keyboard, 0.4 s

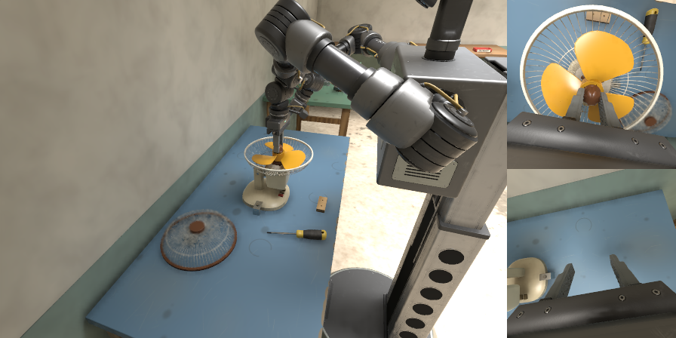R 131 515 1217, -52 84 15, 28 1 96, 66. L 75 491 897, 0 100 0, -42 -1 -91, 27. Base. Camera 728, -2 55 84, 100 3 0

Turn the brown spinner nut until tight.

L> q1 z17
